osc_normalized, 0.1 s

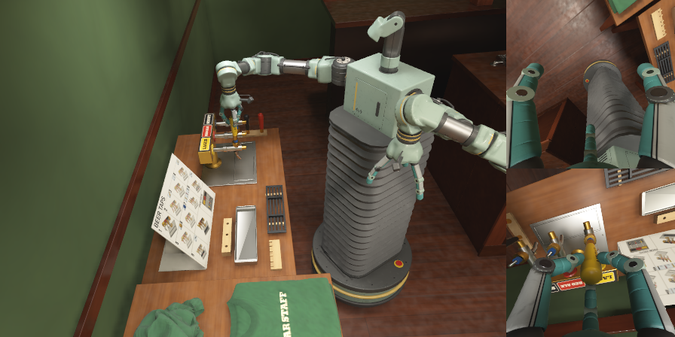R 504 -396 328, 0 0 -100, 96 26 0, 24, tips 0 -19 146, 17 10 146, -18 10 147. L 334 358 450, 0 0 -100, 84 -54 0, 142, tips 0 82 147, 71 -41 147, -71 -41 147. Base. Camera 1059 855 1204, -34 -68 -65, -86 51 -8

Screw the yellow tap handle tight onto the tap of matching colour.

[0.004, 0.000, 0.000, 0.005, -0.003, -0.021, 0.87, 0.000, 0.000, 0.000, 0.000, 0.000, 0.000, 0.000, 0.000, 0.000, 0.000, 0.000, 0.000, 0.000, 0.000, 0.000, -1.00, 0.000, 0.000, 0.000, 0.000, 0.000, 0.000, 0.000, 0.000, 0.000, 0.000, 0.000, 0.000]
